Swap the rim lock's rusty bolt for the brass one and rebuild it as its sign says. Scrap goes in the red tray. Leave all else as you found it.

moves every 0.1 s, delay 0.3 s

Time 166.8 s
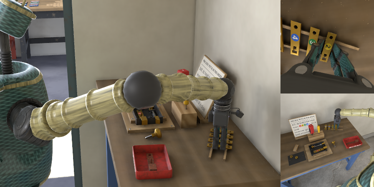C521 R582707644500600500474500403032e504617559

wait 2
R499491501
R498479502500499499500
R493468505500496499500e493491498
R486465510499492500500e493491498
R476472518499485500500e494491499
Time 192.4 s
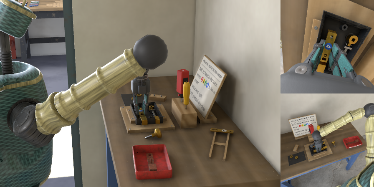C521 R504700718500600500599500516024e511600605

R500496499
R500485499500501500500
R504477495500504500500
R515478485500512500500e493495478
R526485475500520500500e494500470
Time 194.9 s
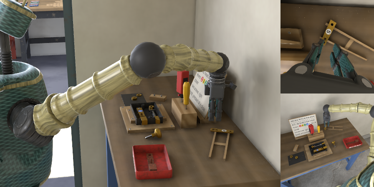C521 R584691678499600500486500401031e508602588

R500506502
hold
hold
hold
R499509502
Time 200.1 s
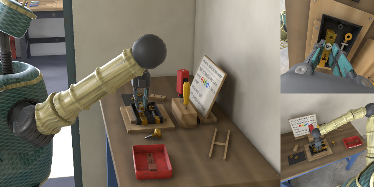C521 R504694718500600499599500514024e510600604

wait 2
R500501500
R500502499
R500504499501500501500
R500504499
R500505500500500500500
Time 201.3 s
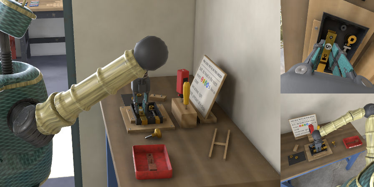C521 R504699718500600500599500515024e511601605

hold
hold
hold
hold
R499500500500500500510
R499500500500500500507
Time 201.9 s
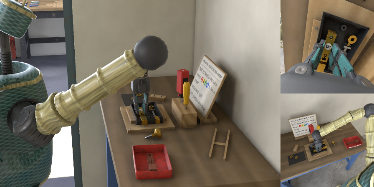C521 R504699718500600500599500515024e511601605

hold
hold
R500498500
R500489501500501500500
R499479504500503500500
R497479515500511500500
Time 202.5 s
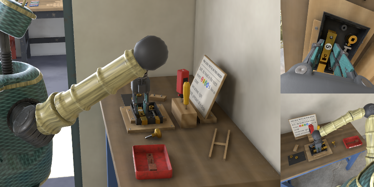C521 R504699718500600500599500515031e511601605

R496486528500520500514e492485527
R496494535500524500500e492486536
R495499535500525500500e491486538
R494500534500526500500e490487538
R495500534500526500500
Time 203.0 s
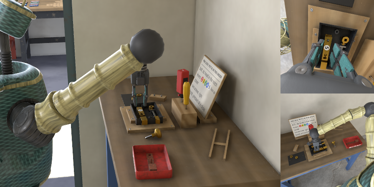C521 R503691724500600500600500498036e508596610

R495500535500526500500
R495499535501526500500
R495500534501526500500e486492536
R495500534500525500500e486494536
R495500534500525500500e484494536
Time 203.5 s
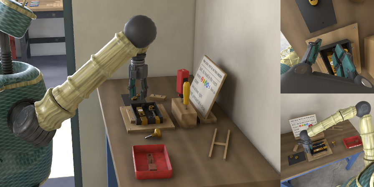C521 R501691743500600499587500451045e502588632

R495500535501526499500e482494536
R495500534501526499500e482495535
R495501534500525500500
R496507531500523500500
R496515526501520500500
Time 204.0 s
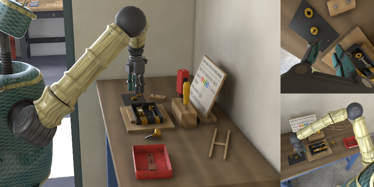C521 R499691763500600500553500415045e493584653

R497517516501512500500
R500515506
R500508500501501500500e503504502
R500502499e503502499
Re501500499
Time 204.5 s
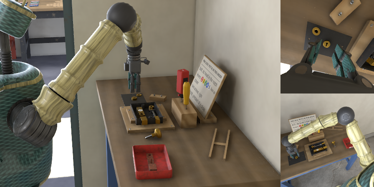C521 R497696778500600500517500401045e485585670

hold
hold
R500508500
R500517500499500500500
R500520501
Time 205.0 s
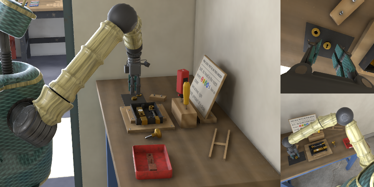C521 R497698778500600501516501401045e486586671

R500517501e504507506
R500512499e504505503
R500508499e502503502
Re500501501
hold
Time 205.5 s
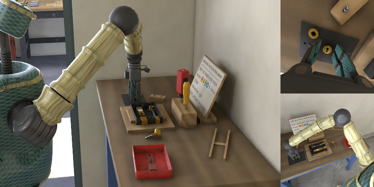C521 R497706778500600500516500401045e487589674

hold
R500500500500500500460
R500500500500500500490
R500500500500500500490
R500501500500500500465
hold
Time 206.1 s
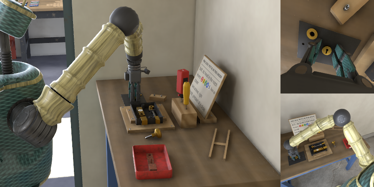C521 R497708778500600500516500401045e487589675

hold
hold
hold
hold
hold
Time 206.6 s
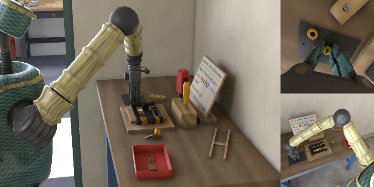C521 R497708778500600500516500401026e487589675

R500490501
R500478501
R500468500e495489489
R500464497e496489487
R502467489e498487481
R505472479e500486473
R509484463500501500500e503487465
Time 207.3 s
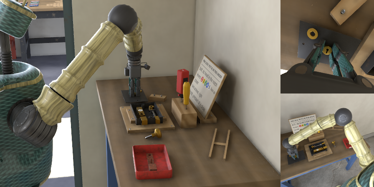C521 R497700778500600500516500401025e486586672

R512493452e506488457
R513498448e507489454
R513498448e506491454
R512498448e505493454
R512498448e504494454
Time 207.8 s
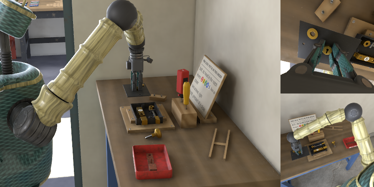C521 R500689763500600500515500401025e486579655

R512498449e502496453
R512498450e501498454
R511500457e501499461
R509503466e501500470
R505507480e502502485
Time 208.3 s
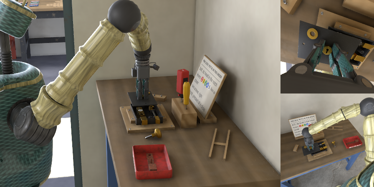C521 R507689734500600500515500401025e489575629

R501509492e502502497
R500506498e501501501
Re500501501
hold
hold
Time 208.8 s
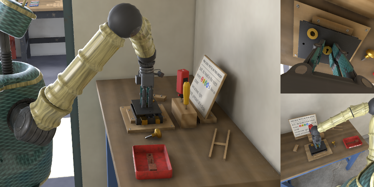C521 R511693719500600500515500401025e490576616

hold
hold
R499499500499500501500
R499500500498500502500
R499501500498500502500
R499502499498500502500
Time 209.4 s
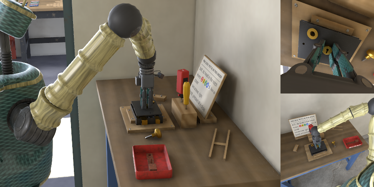C521 R511693718500600499515499401025e490576616

R500502500
R500501501
R499500502501500500500
hold
R500499500502500500500
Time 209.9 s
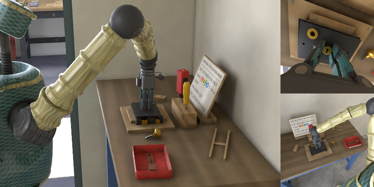C521 R511695718496600496515497401025e492578618

R500500500502500501500
R501499500
R502498500501500500500
R501499500501500499500
R501499500500500498500
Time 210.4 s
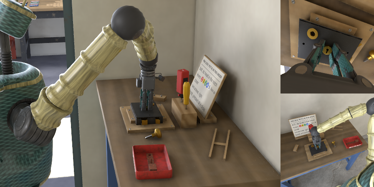C521 R511696719495600499515500401025e492578617

R501500500500500497500
R501500500500500497500
R501500500500500497500
R500500500e500500500
Re502501499
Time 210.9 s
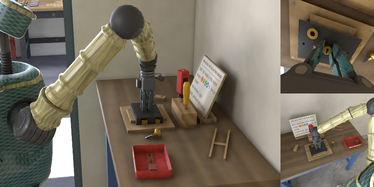C521 R511697718498600500515500401025e492578617

hold
hold
hold
R501501500500500500511
hold
R500500500
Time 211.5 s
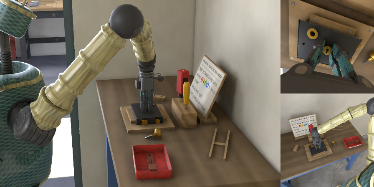C521 R511697718500600500515500401025e491577617

hold
R499494501
R500483501
R501478510500495500500
R504483526500488500500
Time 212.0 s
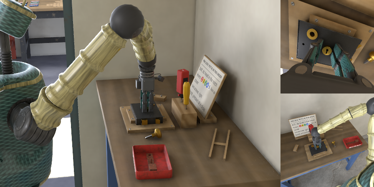C521 R511697718500600500515500401037e491577617

R508492543500481500484e515514528
R509498553500476500500e520520538
R510499555500475500500e519522543
R510499556500474499500e517523545
R510500557501474499500
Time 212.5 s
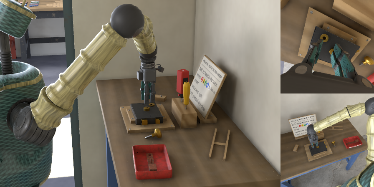C521 R513689729500600500532500405036e493579623

R510501558501474500500
R509501557501474500500
R509501557501474500500e508529546
R509505550501477499500e507529542
R507514538501482499500e505526534
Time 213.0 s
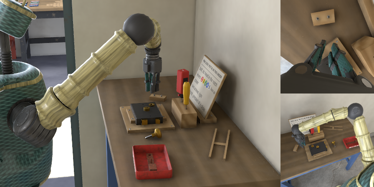C521 R519689760500600500573500431020e502592648

R504519524501489499500e503520523
R502518511501495499500e503512511
R500512503
hold
R500500499500500500500
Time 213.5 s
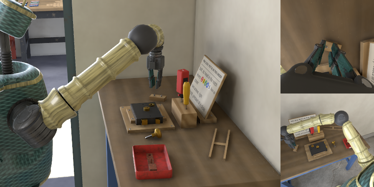C521 R524694783500600500593500463021e505606668

hold
R500500500
hold
hold
hold
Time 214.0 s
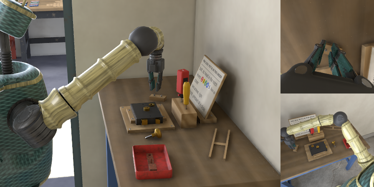C521 R524697784500600500593500464021e506608669

R499505499
R499510499
R500512500
R500510500
R500508500
R500506500
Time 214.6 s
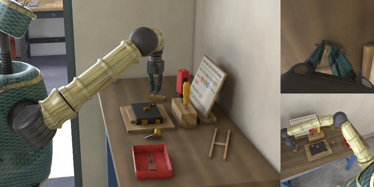C521 R524700784500600500593500464021e506608669

hold
hold
R500499500500500500480
hold
hold
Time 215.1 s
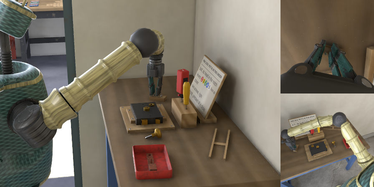C521 R524703784500600500593500464020e506609670

hold
R499500500
hold
hold
hold
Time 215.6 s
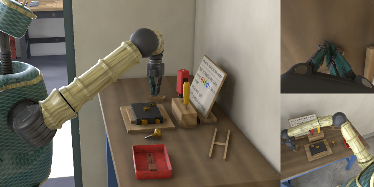C521 R524703784500600500593500464008e506609670

R500489499
R500476497500501500500e498492493
R499468489500504500500e497486485
R499470479500508500500e496479477
R498479462500514500500e497475464
R497490447500519500500e498474453
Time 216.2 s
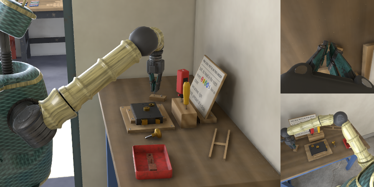C521 R524696783500600500593500463008e506608669

R497497440500522501500e498476448
R497499439499523501500e496477448
R496500439499523501500e493479449
R496500439499523501500e490480449
R497500438499523500500e488482449
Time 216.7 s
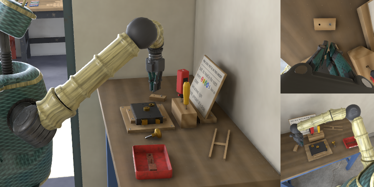C521 R522689757500600501576500435008e504594647

R497500438499523500500e486484449
R497500439499522501500e484486450
R497500442499521501500e483488452
R497502449499519500500e485491459
R498505460499516500500
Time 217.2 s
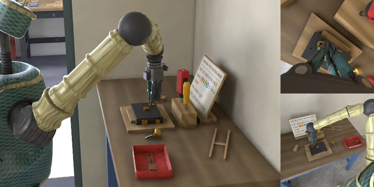C521 R520689724501600501542501409008e498584618

R499509476499509500500
R500512490499504500500
R500509498
hold
hold
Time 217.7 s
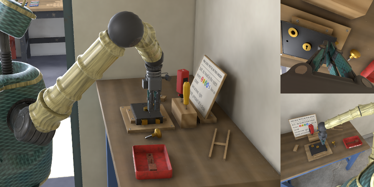C521 R519692702500600501516501401008e491580598

hold
hold
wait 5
R500502501
R500503501
R500504501
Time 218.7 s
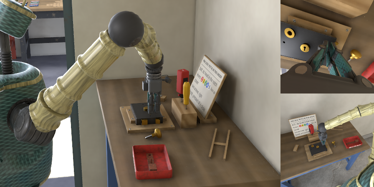C521 R519693702500600500515500401008e491580599

R500504500
R500504500
R500504501
R500505500
R499504500
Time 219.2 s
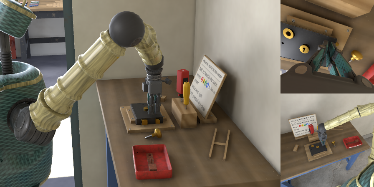C521 R519695702500600500515500401008e492580600

R500502500
Re503503500
hold
hold
R500500500
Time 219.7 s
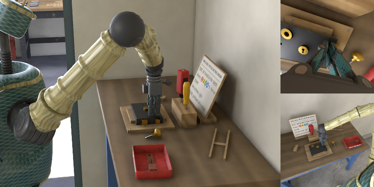C521 R519697703500600500515500401008e492580601

hold
hold
hold
R500500500500500500510
hold
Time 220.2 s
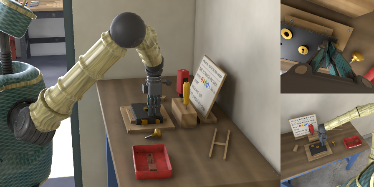C521 R519697703500600500515500401008e493581600

hold
hold
R500497501
R500488501
R499481506499498500500
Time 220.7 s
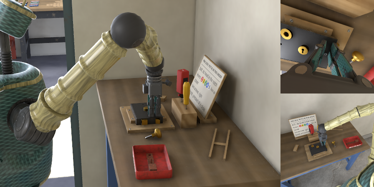C521 R519697702500600500515500401018e493581600

R498482520499492500500
R498488537500486500503e509504526
R499495550500481500500e515509538
R500499557500479500500e517512547
R502500560500478500500e517514550
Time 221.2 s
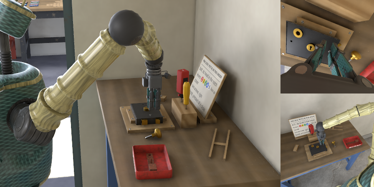C521 R519690709500600500523500403018e492579602

R505501560501477500500e516517549
R510501558501477500500e515520548
R513501558501477500500e514523548
R515500558501477500500e512525548
R517501557501478500500e510527548
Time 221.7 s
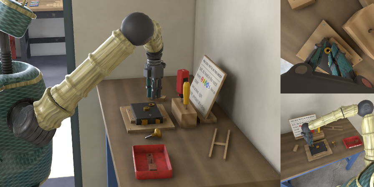C521 R520689740500600499560500420021e500586627

R517501556501478499500e507528548
R516503552501480499500e505527545
R512511540501484499500
R509518526501489499500
R505518513
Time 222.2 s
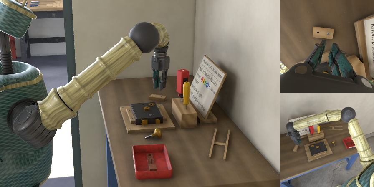C521 R529689771499600499588500452021e506600654

R502514504
hold
R500502499500499500500
hold
hold
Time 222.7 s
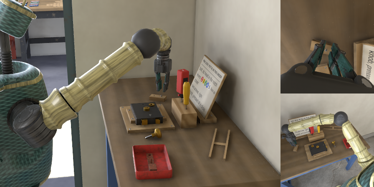C521 R533697781500600500593500464021e508609667

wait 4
R500500499
hold
hold
hold
R499501500500493500500
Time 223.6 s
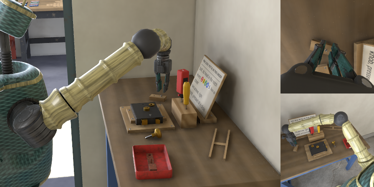C521 R533697780500600500594500465021e508609667

R498501500500485500500e505507497
R498502500500481500500
R498502500500481500500
R498501500500482499500
R497501501500482500500
